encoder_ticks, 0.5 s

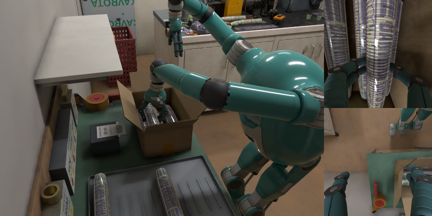R joints 134 107 -75 113 119 -114 -50, 355 -383 283, 0 -2 -100, 0 100 -2, 126, tips 0 -75 146, 12 74 147, -12 74 147. L joints 126 20 -87 70 -83 81 76, 530 -113 81, 16 1 -99, 99 0 16, 47, tips 0 32 145, 12 -32 146, -12 -32 146. Torso joints 409. Base. Camera 700 753 727, -20 -81 -56, -97 24 0
3570,3271,1194,3332,3406,746,1482,126,0,-75,146,12,74,147,-12,74,147,3484,2274,1057,2840,1102,2968,2912,47,0,32,145,12,-32,146,-12,-32,146,409,0,0,2048

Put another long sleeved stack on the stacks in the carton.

3570,3271,1194,3332,3406,746,1482,126,0,-75,146,12,74,147,-12,74,147,3484,2275,1057,2840,1103,2969,2912,55,0,36,146,12,-37,146,-12,-37,147,409,0,0,2048
